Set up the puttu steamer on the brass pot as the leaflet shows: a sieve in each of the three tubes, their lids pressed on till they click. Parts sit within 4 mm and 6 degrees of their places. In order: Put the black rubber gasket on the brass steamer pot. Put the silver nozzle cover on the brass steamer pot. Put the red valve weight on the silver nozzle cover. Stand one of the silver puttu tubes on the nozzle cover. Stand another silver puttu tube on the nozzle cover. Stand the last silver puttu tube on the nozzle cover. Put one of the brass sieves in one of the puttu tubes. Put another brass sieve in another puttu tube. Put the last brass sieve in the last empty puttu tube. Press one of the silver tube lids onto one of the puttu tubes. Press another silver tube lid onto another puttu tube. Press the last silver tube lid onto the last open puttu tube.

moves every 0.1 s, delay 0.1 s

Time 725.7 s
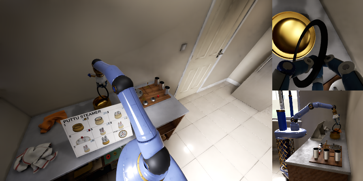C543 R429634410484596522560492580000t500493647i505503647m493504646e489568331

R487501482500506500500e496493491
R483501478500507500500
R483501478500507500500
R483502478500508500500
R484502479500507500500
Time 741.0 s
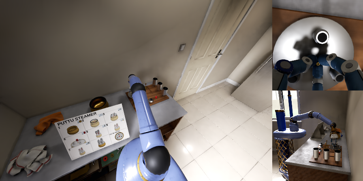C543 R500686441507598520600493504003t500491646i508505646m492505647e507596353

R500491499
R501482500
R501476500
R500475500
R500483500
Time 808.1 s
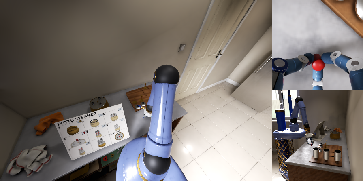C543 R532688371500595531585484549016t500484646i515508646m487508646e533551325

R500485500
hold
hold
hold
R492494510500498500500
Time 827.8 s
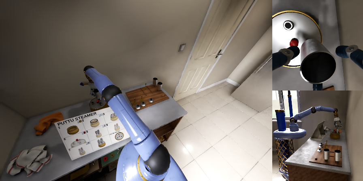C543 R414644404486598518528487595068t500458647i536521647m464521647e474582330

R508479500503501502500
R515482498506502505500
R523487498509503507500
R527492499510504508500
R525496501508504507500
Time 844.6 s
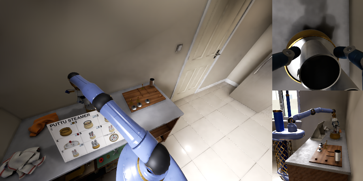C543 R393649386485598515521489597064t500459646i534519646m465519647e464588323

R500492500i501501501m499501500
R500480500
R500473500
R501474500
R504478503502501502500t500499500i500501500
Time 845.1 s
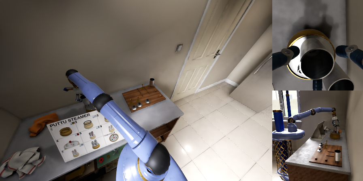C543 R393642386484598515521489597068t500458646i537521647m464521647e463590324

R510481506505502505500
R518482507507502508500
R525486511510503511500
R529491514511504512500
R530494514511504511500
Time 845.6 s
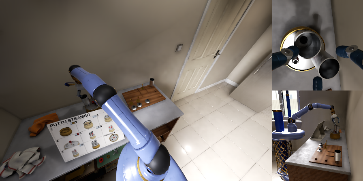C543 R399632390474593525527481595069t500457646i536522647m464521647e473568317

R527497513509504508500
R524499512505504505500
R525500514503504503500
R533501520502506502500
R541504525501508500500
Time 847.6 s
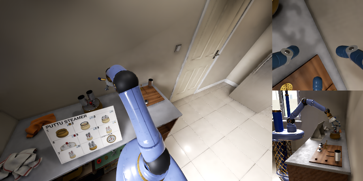C543 R445639418474585547553472580069t500457646i536522647m464521647e493554319

B501453500
B500448500
B500444500
B501444500
B501445500
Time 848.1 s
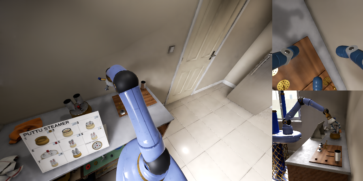C543 R445638418474585547554472580069t500457646i536522647m464521647e494554320

B501449500
B500454500
B500461500
B500471500
B500481500
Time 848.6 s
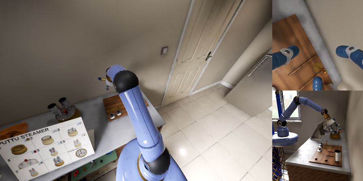C543 R445638418474585547554472580069t500457646i536522647m464521647e492554319

hold
hold
hold
hold
hold
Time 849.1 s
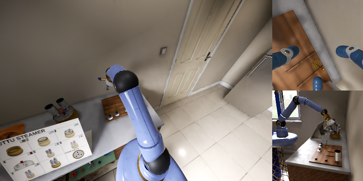C543 R445639418474585547553472580069t500457646i536522647m464521647e494554320

hold
hold
hold
R507496504500501500500
R515493509500502500500
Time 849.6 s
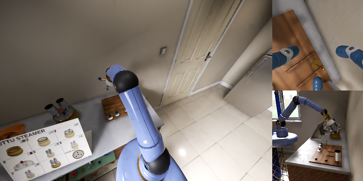C543 R446638418474585547554472580069t500457646i536522647m464521647e494554320

R527495516501504500500
R537501522502506501500
R543507526502508501500
R546511527502509501500
R546514527502510500500
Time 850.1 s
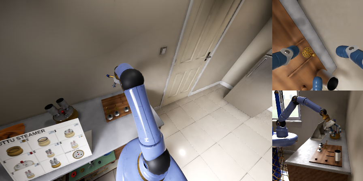C543 R464639429479583551562471573069t500457646i536522647m464521647e500555324

R546516527500510500500
R545518527497509499500
R544518527494509498500
R541517526491508498500
R537517524489507497500
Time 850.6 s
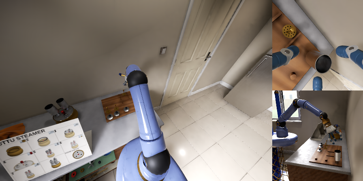C543 R488648443489587549573474563069t500457646i536522647m464521647e505563335

R528516518492505498500
R516513510496503499500
R507506504
hold
hold
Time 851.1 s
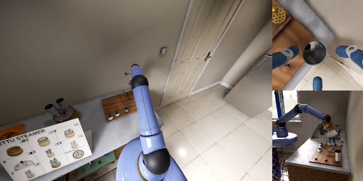C543 R499655449494592540577479561069t500457646i536522647m464521647e508576345

hold
R500505503496500499500
R500511507493500498500
R500515509492500498500
R500515507492499499500
R500515503
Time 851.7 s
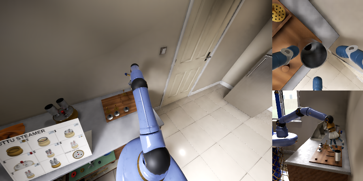C543 R499659451496595532576482562069t500457646i536522647m464521647e509587350

R500516501498500500500
R500516500
R500517501
R500516500
R500514499t500503500i497498500m502499500
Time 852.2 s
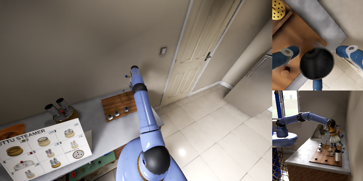C543 R499667452496596527576485564069t500457646i536522647m464521647e510597354

R500508500t500505500i496497500m504498500
R500503500501499500500i495497500
R500500500501498500500t500505500i495497500m504498500
Rt500505500i495497500m504497500
R500499500500499500500t500505500i495497500m504497500
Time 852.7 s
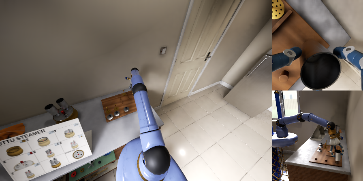C543 R499672452496596528575485564060t500462646i533519647m467519647e509597354

R500500500500498500500t500499500i499499500m504497500
Rt500501500i498498499m502499500
R500500500500499500500t500509498i489493496m510495497
R500500500500499500500t500518494i479488491m519490492
R500500500500498500500t500522492i474485488m525486489
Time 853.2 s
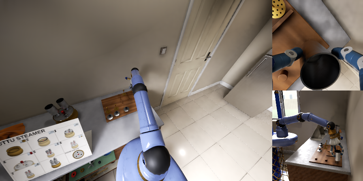C543 R499672452495596528573485566053t500465647i529517647m470517647e510597354

Rm524486489
R500498500500499500500t500520493
R500491500
R500482500i477486489
R501475500500501500500
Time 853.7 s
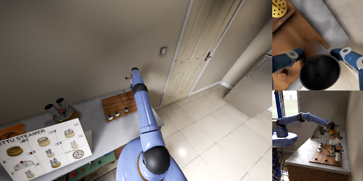C543 R499670452494596527572485568050t500466646i527516646m471516646e510597354

R500474500500502500500
R499481499500503500500
R497489497501504500500
R491491491504502501500
R484487485508498501500
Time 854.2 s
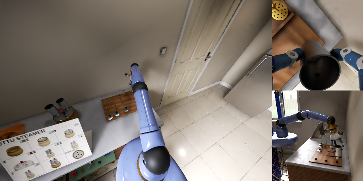C543 R498660451495596528575485565050t500466646i527516646m471516646e509592353

R479484478512495502500
R477484476515494502500
R477484475515493502500
R478486476512493502500
R482489481508494501500
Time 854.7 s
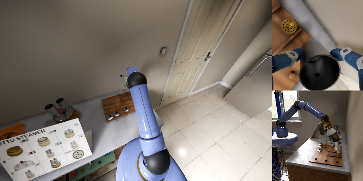C543 R487652442489587549570472566050t500466646i527516646m471516646e505565337

R484490484505495500500
R479487481502493499500
R472482474501490498500
R467480469500489497500
R464479467499488497500
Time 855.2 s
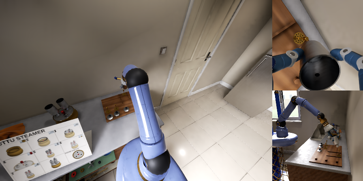C543 R475645431482581555560465572050t500466646i527516646m471516646e504555326

R463480467497487497500
R463482467496487497500
R463487467496489497500i478485490m524485489
R466492469496491498500
R475499477498493499500
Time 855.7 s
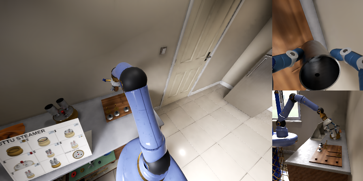C543 R455635413475585547541465584050t500466646i527516646m471516646e501548315

R485505486
R493504494
R498501498500499500500
hold
hold
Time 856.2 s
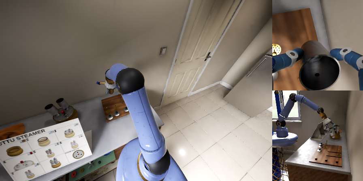C543 R447636406473586544535466587050t500466646i527516646m471516646e499548312

hold
B500503500
B500510500
B500517500
B501524500
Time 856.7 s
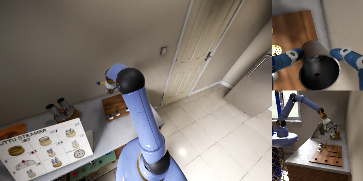C543 R447636406473586544534466588050t500466646i527516646m471516646e500548313

B501530500
B500535499
B500540499
B501545500
B501549500
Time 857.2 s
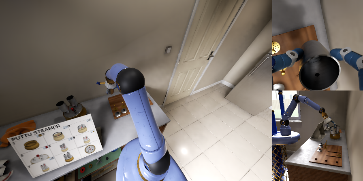C543 R447636406473586544534466588050t500466646i527516646m471516646e501548314

B501551499
B501552499
B501551500
B501551500
Rm523484489 B501549499
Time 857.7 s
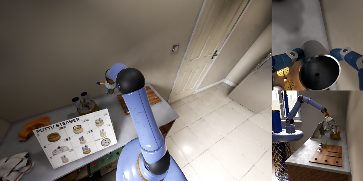C543 R447636406473586544534466588050t500466646i527516646m471516646e502548314

B501547499
B501543500
B500538500
B500533499
B500527499
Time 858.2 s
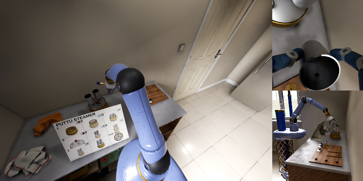C543 R447636406473586544534466588050t500466646i527516646m471516646e501548313

B501520500
B501513500
B500506500
hold
Ri479486491
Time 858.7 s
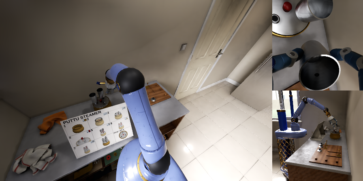C543 R447636406473586544534466588050t500466646i527516646m471516646e500548313

hold
hold
hold
R497496493499499499500
R491494485497497498500
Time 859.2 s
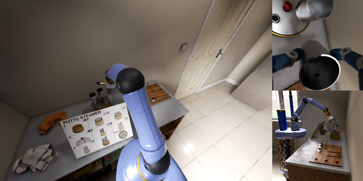C543 R447636405473586543534466588050t500466646i527516646m471516646e499548312

R483497478493495496500
R478501476491493495500
R479503481492494495500
R484503487494495496500
R484504489493495496500
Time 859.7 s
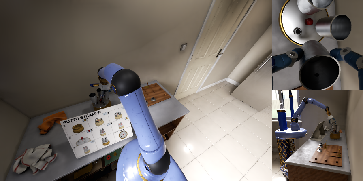C543 R438636394476592530523475594050t500466646i527516646m471516646e496548311

R482506489492496496500
R482508491493496496500
R485508494495497497500
R491504497
R497501499499500500500
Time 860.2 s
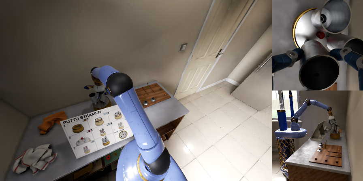C543 R429640389481597518515485598050t500466646i527516646m471516646e489554316

hold
hold
R500503501499500499500
R499507501498500498500
R499510501498500498500
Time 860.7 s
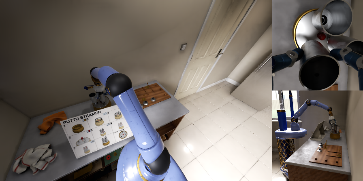C543 R429641390482597516515486598050t500466646i527516646m471516646e488556317

R499511500i480485491m524484488
R500510500
R500510500
R501511500
R500510500
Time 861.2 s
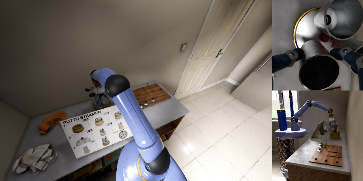C543 R429647390483597515515487598050t500466646i528515646m471516646e486558319

R500505500
hold
hold
R500500500t500511497i489493497m512492496
Rt500501500i499500500m501500500
Rt500499500i501500500m499500500
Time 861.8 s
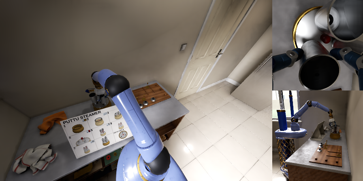C543 R429649390483597515515487598050t500466646i528516646m471516646e486559319

Rt500498500i501500500m499500500
Rt500498500i501500500m499500500
Rt500498500i502501500m498501500
Rt500494500i508505500m494504500
Rt500495500i507504500
Rt500497500i505503500m496503500
Rm499501500
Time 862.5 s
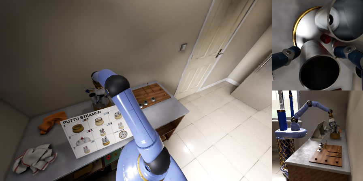C543 R429649390483597515515487598066t500459647i535520647m465520646e486559319

R500493500
R500481500
R501474500
R501474500
R506477502501500500500t500506500i495497500m505498500
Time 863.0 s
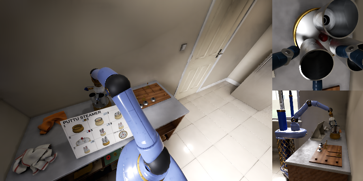C543 R429642390483597515515487598068t500458647i537521647m464521646e487557318

R514480504503500501500t500511500i490495500m510495500
R526485506507500503500t500512500i489494500m510494500
R536492508513500505500t500512500i489494500m510494500
R541497509516500506500t500512500i489494500m510494500
R539500508516500505500t500508500i493496500
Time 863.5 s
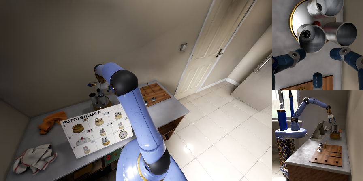C543 R439633393479594526516477596044t500471647i526515647m474515647e496549312

R533503507513500504500t500505498i492496497m507496497
R525504506510500502500t500502500i498499500m501499500
R524504506507501500500t500502499i498499499m502499499
R530506508506501498500t500508497i490494496m510495496
R537509510506500497500t500501501i499499501m500500501
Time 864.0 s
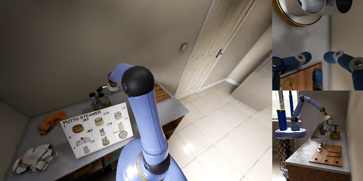C543 R456635397473585546518457589025t500480646i518510646m481511646e506542305

R544513512504500495500t500501500i498499499m501499500
R548516513502500493500t500506498i492495496m508495497
R548518514502500493500t500498501i503501501m499501501
R547519514500500493500
R546520514495501491500
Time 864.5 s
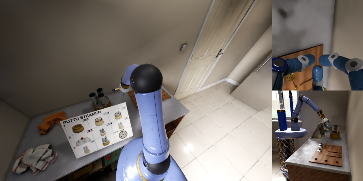C543 R479642404481583552513450585009t500486644i510505643m489506643e512542308

R545523514492501491500
R544526513490500492500
R538526511490500494500
R529525509492500496500
R518523506496500497500
